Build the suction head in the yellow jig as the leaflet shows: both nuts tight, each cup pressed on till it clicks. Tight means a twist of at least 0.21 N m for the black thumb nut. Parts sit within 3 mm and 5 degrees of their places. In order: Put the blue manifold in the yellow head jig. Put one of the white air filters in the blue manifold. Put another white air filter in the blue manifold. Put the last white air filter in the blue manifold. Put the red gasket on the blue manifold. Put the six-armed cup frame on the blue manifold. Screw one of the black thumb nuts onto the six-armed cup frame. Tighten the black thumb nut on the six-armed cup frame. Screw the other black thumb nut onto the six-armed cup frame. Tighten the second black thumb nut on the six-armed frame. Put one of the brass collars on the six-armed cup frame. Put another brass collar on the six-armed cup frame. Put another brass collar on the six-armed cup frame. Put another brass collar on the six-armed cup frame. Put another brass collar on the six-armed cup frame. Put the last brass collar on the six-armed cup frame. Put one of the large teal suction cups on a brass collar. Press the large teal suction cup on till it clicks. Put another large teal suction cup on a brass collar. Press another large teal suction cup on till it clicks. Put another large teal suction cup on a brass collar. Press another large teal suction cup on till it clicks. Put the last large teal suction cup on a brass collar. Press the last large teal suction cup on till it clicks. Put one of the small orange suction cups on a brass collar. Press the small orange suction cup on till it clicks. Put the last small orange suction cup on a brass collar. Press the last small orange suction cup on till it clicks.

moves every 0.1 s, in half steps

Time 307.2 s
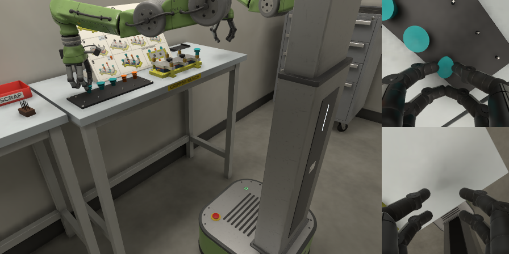C530 R538572596500600500598500518040t519472647i518528647m482528646r482472647e580526534 L399586483500600500502500400016t518515645i518484645m482495641r482505641e473526461

L504466501t500482492i500528487m500516492r500484492
L508448507t500482492i500526488m500514492r500485492
L518438518t500483492i500524489m500513493r500487493
L530438532t500484493i500523490m500512494r500488494
L541446545t500485494m500511495r500489495
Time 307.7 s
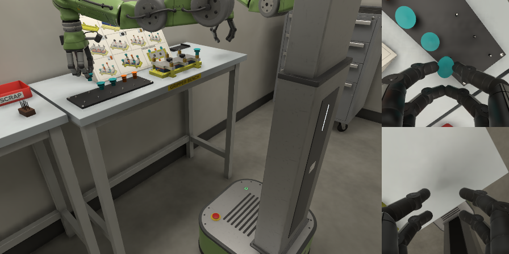C530 R538572596500600500598500518040t519472647i518528647m482528646r482472647e580526534 L402574487500600500502500400017t519516645i518483645m482495641r482506641e475522463

L553456561i500522491
L567464578m500510495r500490495
L580474590t500486494i500520491m500509495r500491495
L588482598i500520492m500508496r500492496e541496533
L591490603t500487494i500519492e540498534
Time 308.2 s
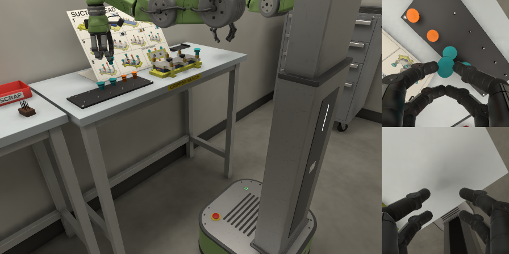C530 R538572596500600500598500518040t519472647i518528647m482528646r482472647e580526534 L419565507500600500502500400018t519517646i518483645m482495642r482506642e484521469

L591496603t500487495
L591500603i500519493r500493497
L591498603
L591498603
L591498603
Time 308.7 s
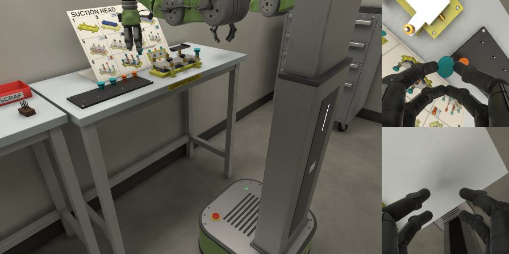C530 R538572597500600500598500518040t519472647i518528647m482528646r482472647e580526534 L443565535500600499502499400018t519517646i518483646m482495642r482506642e493522480

L589498603i501518493m500507497
L589498603t499487495i501518493m500506497r500494497
L589498603i501517493e525488559
L591498601t500488495i501517493
L586500598i501517493m500506497
